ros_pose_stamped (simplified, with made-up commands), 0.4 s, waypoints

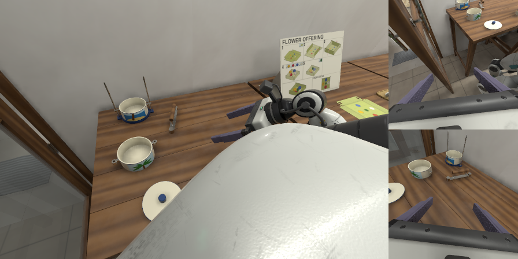R 301 -442 901, 74 13 -66, 18 -98 0, 128. L 262 370 914, 50 -50 -71, -71 -71 0, 128. Base. Head -50 45. Camera 122 -62 1298, 45 -54 -71, -77 -64 0
right_pose: {position: {x: 0.3010, y: -0.4418, z: 0.9005}, orientation: {x: -0.908, y: -0.081, z: -0.409, w: 0.037}}
right_gripper: {position: 0.1280}
left_pose: {position: {x: 0.2615, y: 0.3698, z: 0.9141}, orientation: {x: 0.853, y: -0.354, z: 0.354, w: 0.145}}
left_gripper: {position: 0.1280}
base: {forward: 0.0000, left: 0.0000, turn_left: 0.000}
head: {pan: -0.876, tilt: 0.793}

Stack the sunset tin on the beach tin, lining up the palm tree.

right_pose: {position: {x: 0.1423, y: -0.4125, z: 0.8864}, orientation: {x: -0.904, y: -0.063, z: -0.422, w: 0.029}}
left_pose: {position: {x: 0.2615, y: 0.3699, z: 0.9143}, orientation: {x: 0.853, y: -0.355, z: 0.354, w: 0.145}}
head: {pan: -0.875, tilt: 0.793}
